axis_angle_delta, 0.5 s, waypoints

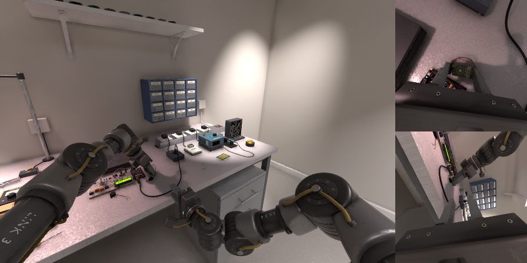R 635 181 802, 71 71 0, 0 0 100, 30. L 815 362 767, 42 -21 -88, -49 -87 -3, 52. Camera 142 14 1218, 93 14 -33, 15 -99 0

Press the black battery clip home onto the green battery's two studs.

right position: 0.0 0.0 0.0; rotation: 0.70 -0.45 -0.55 0.1
left position: 0.0 0.0 -0.1; gripper: 6.7
